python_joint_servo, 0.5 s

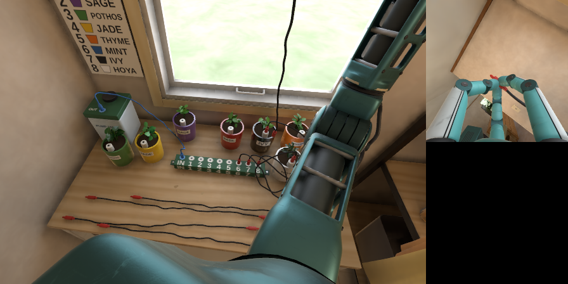R joints -7 79 83 140 -42 156, 414 213 859, -57 75 34, -20 27 -94, 2, tips 0 -5 145, 9 5 150, -11 6 150. Torso joints 635. Base. Head 41 52. Camera 87 50 764, 47 41 -78, 66 -75 0
arm.servo_j([-0.130, 1.373, 1.453, 2.435, -0.735, 2.722])
arm.gripper.move(0.002)
arm.move_thumb(0.000, -0.005, 0.145)
arm.move_index(0.009, 0.005, 0.150)
arm.move_middle(-0.011, 0.006, 0.150)
torso.move(0.635)
base.move(0.000, 0.000, 0.000)
head.move(0.721, 0.900)

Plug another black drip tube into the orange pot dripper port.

arm.gripper.move(0.023)
arm.move_thumb(0.000, -0.004, 0.145)
arm.move_index(-0.024, -0.013, 0.118)
arm.move_middle(0.023, -0.014, 0.119)
